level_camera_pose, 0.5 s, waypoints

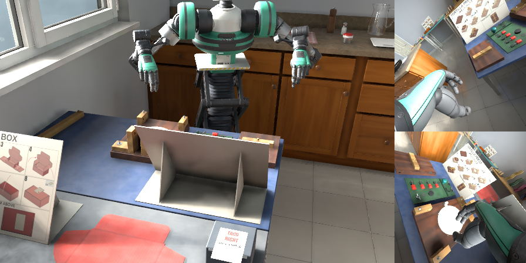R -188 575 1512, 0 100 0, 31 0 -95, 27, tips 15 26 124, 24 68 125, 6 68 125, -10 40 66, -22 39 59. L 436 575 1586, 0 100 -1, 11 1 99, 48, tips 15 -10 126, 22 -86 127, 5 -61 116, -10 -41 66, -21 -39 60. Base. Camera 1542, 0 46 89, 100 0 0
R453644628500600500531500405027t500500500i500500500m500500500r500500500l500500500 L609644647500600499511501599048t500500500i500500500m500500500r500500500l500500500 B500500500

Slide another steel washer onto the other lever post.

Rt500501501i500499500 L609644647501600499511501599070t500522497i493480496m501517459r500500499
